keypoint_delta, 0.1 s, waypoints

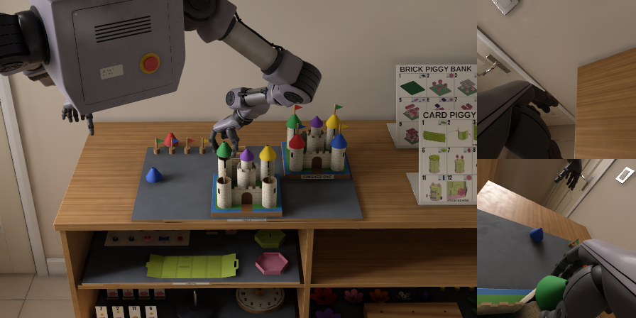R -55 1106 1879, -1 100 0, -86 -1 50, 48, tips 15 15 124, 23 78 125, 5 78 125, -12 42 57, -28 39 52. L -521 1067 1990, 0 100 0, 51 0 -86, 96, tips 15 12 123, 26 -105 124, 5 -106 125, -16 -106 122, -40 -102 103. Base. Camera 1251, 0 52 86, 100 1 0

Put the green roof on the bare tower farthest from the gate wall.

R500506501487500507513501491t501510499i500495500m500495499r500501499l500501500 L500500500 B500500500
